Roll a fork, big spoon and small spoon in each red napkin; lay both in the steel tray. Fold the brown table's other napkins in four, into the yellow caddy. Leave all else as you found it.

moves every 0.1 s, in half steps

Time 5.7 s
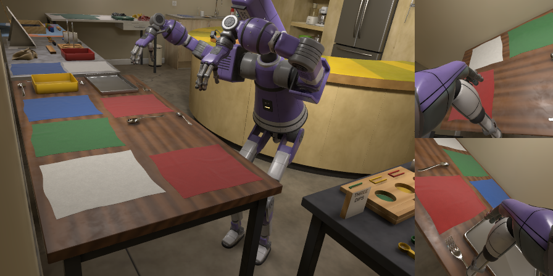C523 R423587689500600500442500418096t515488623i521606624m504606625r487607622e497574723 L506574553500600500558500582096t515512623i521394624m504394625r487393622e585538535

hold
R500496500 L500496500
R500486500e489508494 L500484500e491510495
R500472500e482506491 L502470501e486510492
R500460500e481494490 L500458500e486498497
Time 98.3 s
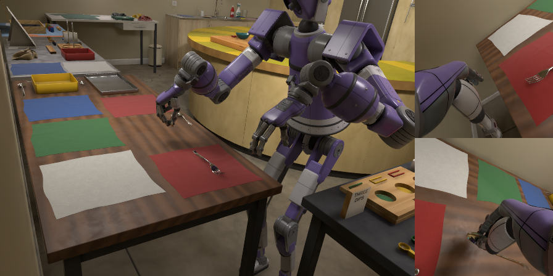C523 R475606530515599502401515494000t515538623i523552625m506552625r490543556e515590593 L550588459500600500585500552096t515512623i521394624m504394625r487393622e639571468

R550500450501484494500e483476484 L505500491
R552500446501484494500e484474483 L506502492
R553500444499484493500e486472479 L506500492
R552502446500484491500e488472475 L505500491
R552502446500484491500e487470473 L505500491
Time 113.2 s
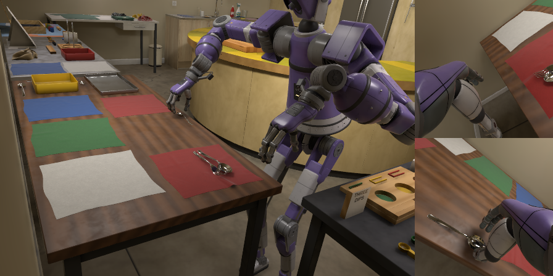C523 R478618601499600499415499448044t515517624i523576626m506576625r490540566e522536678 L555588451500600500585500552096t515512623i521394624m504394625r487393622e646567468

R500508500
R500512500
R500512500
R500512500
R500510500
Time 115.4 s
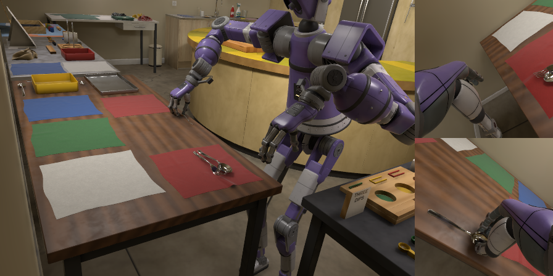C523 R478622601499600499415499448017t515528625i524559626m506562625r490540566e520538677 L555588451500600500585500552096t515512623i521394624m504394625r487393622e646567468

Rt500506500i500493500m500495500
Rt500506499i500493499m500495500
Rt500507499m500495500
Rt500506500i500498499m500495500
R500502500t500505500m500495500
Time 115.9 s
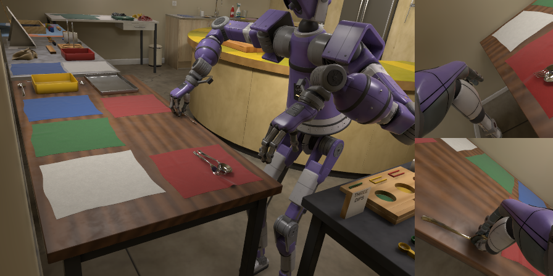C523 R478622601499600499415499448003t514535625i524552626m506555626r490540566e520538677 L555588451500600500585500552096t515512623i521394624m504394625r487393622e646567468

Rt501503499i499497499m500499499
Rt501506498i499495499m500498498r500500497
hold
Rt501508498i499495499m500497499r500500497
R498498499r500500497
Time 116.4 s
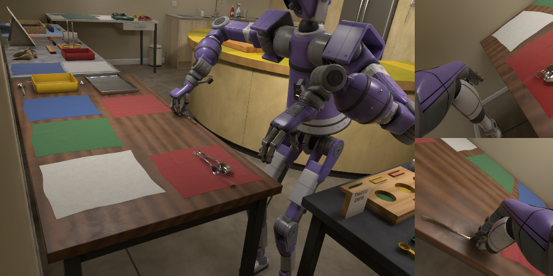C523 R478622601499600499415499448002t515535625i524551626m507554625r490540563e520538677 L555588451500600500585500552096t515512623i521394624m504394625r487393622e646567468

R498494499
R495490497
R493486496r500501498
R490484493
R489482487
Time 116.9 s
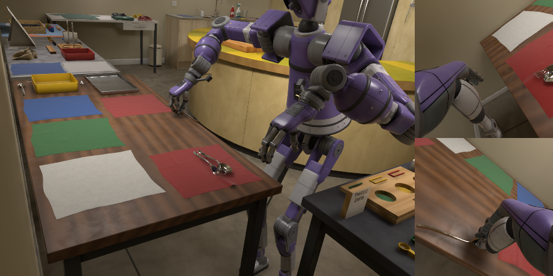C523 R476619600499600499415499448000t514536625i524549625m507553625r490541559e520537677 L555588451500600500585500552096t515512623i521394624m504394625r487393622e646567468

R485480481
R484478475
R486478472
R486480472502500501500
R491490484
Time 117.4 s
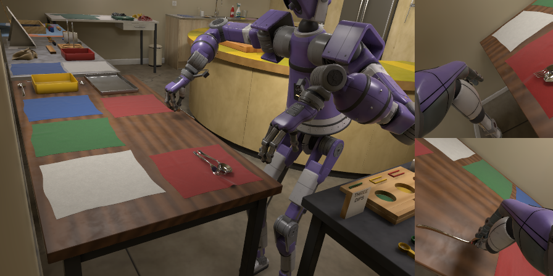C523 R473614594499600500415499448000t514536625i524549625m507553625r490541559e517539674 L555588451500600500585500552096t515512623i521394624m504394625r487393622e646567468

hold
hold
hold
R504496480501502498500
R508492459502504496500t503508497i499499499
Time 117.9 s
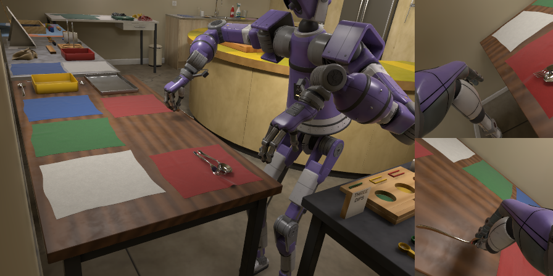C523 R473613590500600500414500449000t514536625i524549625m507553625r490541559e515541672 L555588451500600500585500552096t515512623i521394624m504394625r487393622e646567468

R510488439503504495500
R512486427503506495500
R515486422503508495500
R517488423504508493500e453526431
R517490425504506493500
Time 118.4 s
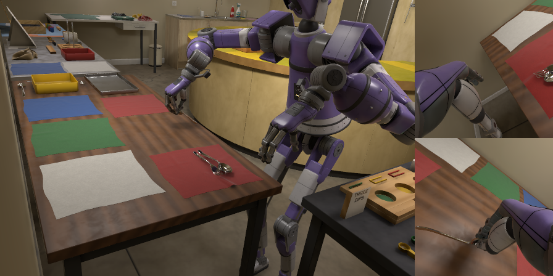C523 R477610571506600503411507454000t514536624i523548625m507553625r490541559e504549658 L555588451500600500585500552096t515512623i521394624m504394625r487393622e646567468

R517492425503506495500
R520494425503506495500
R520494425503506495500
R522496425504506493500
R523500428504506493500e480510419
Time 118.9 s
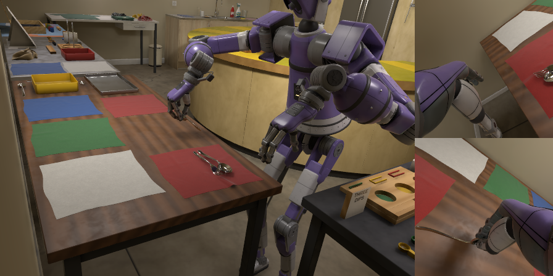C523 R483608551512599506409514460000t514536624i523548625m507553625r490541559e495555636 L555588451500600500585500552096t515512623i521394624m504394625r487393622e646567468

R525500427503506495500e484508416
R526500426501506494500e490512417
R526504426501506494500t503508498i501500500e494514418
R526502426500506496500e500510416
R528506427503504495500e506510417
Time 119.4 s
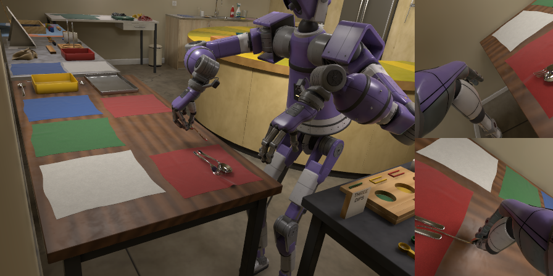C523 R490609530518598507408519466000t514536624i524549625m507553625r490541559e493558613 L555588451500600500585500552096t515512623i521394624m504394625r487393622e645567468

R529506425503504495500e511508417
R531508430501506494500e514508423
R531512435501506494500
R530522439
R529532445
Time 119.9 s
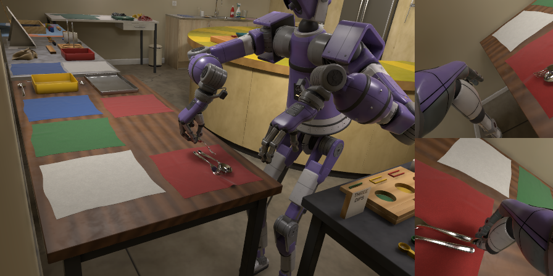C523 R499613512523597508408524469000t515536624i524549625m507553625r490541559e497561592 L555588451500600500585500552096t515512623i521394624m504394625r487393622e646567468

R524530460
R516524475
R507514488
hold
hold
Rt502506498
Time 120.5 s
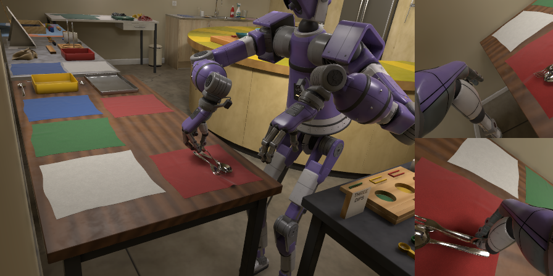C523 R502617507523597508408524469000t515536624i524549625m507553625r490541559e501563586 L555588451500600500585500552096t515512623i521394624m504394625r487393622e646567468

Rt502506499
R500504500r500500501
R500508500
R500510500
R500510500
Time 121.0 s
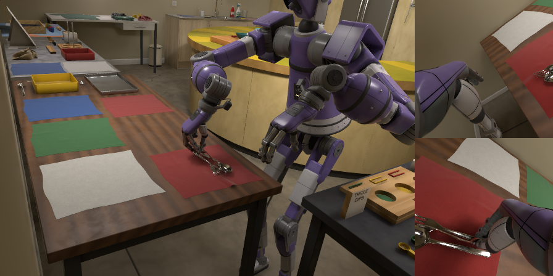C523 R501619507523597508408524469000t515536625i524549625m507553625r490541560e501564586 L555588451500600500585500552096t515512623i521394624m504394625r487393622e646567468

R500510500
R500508500
hold
hold
hold
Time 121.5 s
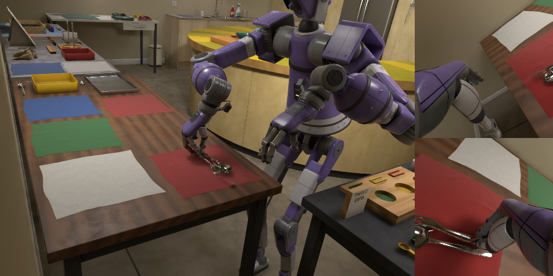C523 R502620507523597508408524469000t515536625i524549625m507553625r490541560e501565586 L555588451500600500585500552096t515512623i521394624m504394625r487393622e646567468

hold
hold
hold
hold
hold
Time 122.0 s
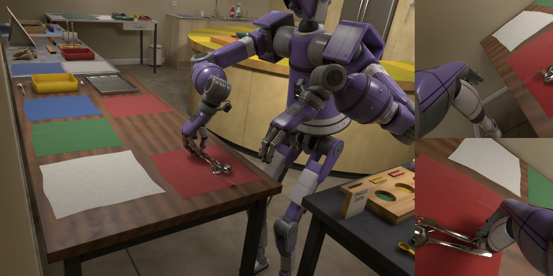C523 R502620507523597508408524469000t515536625i524549625m507553625r490541560e501565586 L555588451500600500585500552096t515512623i521394624m504394625r487393622e646567468

hold
Rt501503499m500499500
Rt501500500i500501500m500499500
Rt500499500m500501500
Rt500499500i500502501m500502500
Rt500498500i501505502m500503500
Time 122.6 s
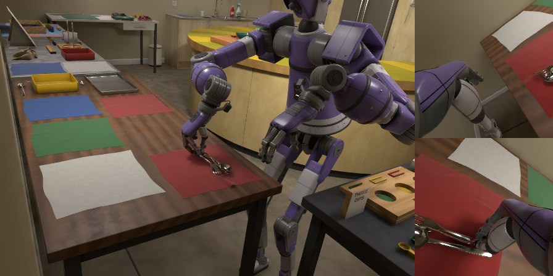C523 R501620507523597508408524469002t514534625i524548625m507554625r490541560e501565586 L555588451500600500585500552096t515512623i521394624m504394625r487393622e646567468

Rt501498500i502508503m500504500
Rt501493500i500512501m500508500r500499502
Rt501489499i500515500m500512500r500499504
Rt500493499i499512498m500510500r500499504
Rt500498500r500500503
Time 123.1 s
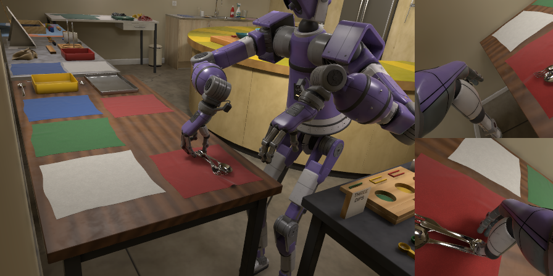C523 R501620507523597508408524469026t515524624i524565626m507566625r490540564e501565586 L555588451500600500585500552096t515512623i521394624m504394625r487393622e646567468

Rt500501500r500500502
hold
Rr500500501
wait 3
R501486503499500502500
R503470504498498504500e491482504
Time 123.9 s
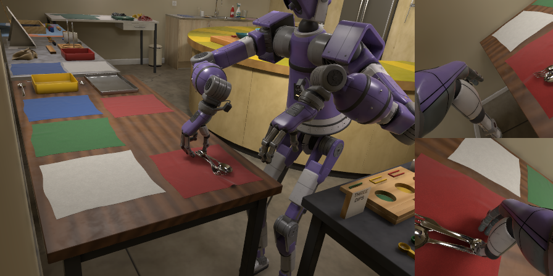C523 R502619507522597508408523469028t515525624i524568625m507568625r490540566e501565587 L555588451500600500585500552096t515512623i521394624m504394625r487393622e646567468

R502460508498496508500
R507458513497492510500
R511460522494488511500
R516466534494486511500
R524472545495486513500
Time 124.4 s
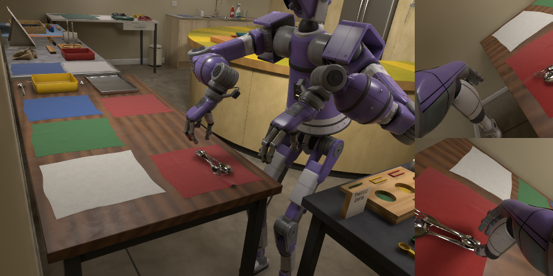C523 R504609512513599505409514460028t515525624i524568625m507568625r490540566e497560592 L555588451500600500585500552096t515512623i521394624m504394625r487393622e646567468

R527478551495488513500
R522486544497490510500e487492536
R517492532500492504500e491492525
R509496516499496502500
hold
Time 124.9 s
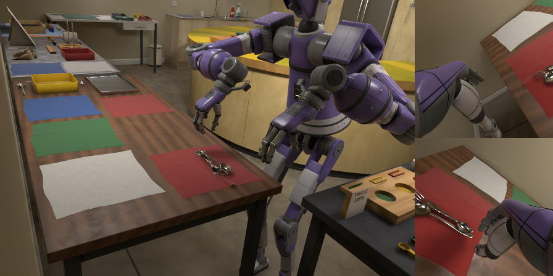C523 R508605522504600502412505453028t515525624i524568625m507568625r490540566e495559601 L555588451500600500585500552096t515512623i521394624m504394625r487393622e646567468

hold
hold
R503502499t500496500i500504500m500504500 L494504511t500495501i500505501m500506500r500506500
R506502501 L490510522t500489501i500511501m500511500r500511500
R508502502500498500500 L486514531t500489501i500512501m500512500r500512500
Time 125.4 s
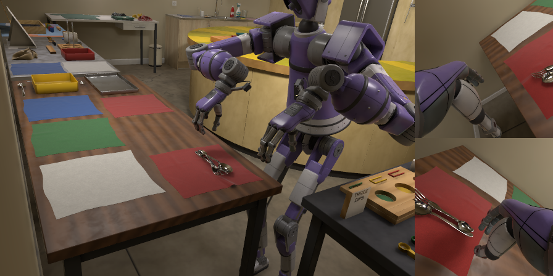C523 R509606522505600502412505453034t515522624i524571625m507571625r490540566e495559601 L554589453500600500585500552091t515507624i521401625m504400625r488399622e645568468

R510502503499498502500 L484518539t500487500i500512500m500512500r500512500
R510504503499498502500 L482520538t500488500i500511500m500512500r500512500
R510506503499498502500 L482524538t500488500i500511500m500512500r500512500
R508506502499498502500 L484524534t500488500i500511500m500512500r500512500
R508508502499498502500 L486524534t500489500i500511500m500512500r500512500
